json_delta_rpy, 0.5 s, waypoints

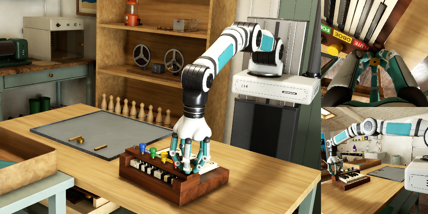R 806 -17 907, 0 -1 -100, 67 74 0, 22, tips 0 -18 147, 17 -5 146, 11 16 147, -12 16 147, -17 -5 146. Base. Camera 1770 367 1358, -86 -43 -26, -46 89 5

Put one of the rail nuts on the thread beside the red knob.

{"arm": {"position": {"x": 0.0, "y": 0.4, "z": 0.0}, "rotation": {"roll": 0.0, "pitch": 0.1, "yaw": 0.0}, "grip": 0.21, "thumb": {"thumb_x": 0.0, "thumb_y": -7.2, "thumb_z": -0.7}, "index": {"index_x": 5.8, "index_y": -2.0, "index_z": -0.6}, "middle": {"middle_x": 3.9, "middle_y": 5.8, "middle_z": -0.6}, "ring": {"ring_x": -4.1, "ring_y": 4.9, "ring_z": -0.5}, "little": {"little_x": -6.1, "little_y": -1.6, "little_z": -0.6}}}
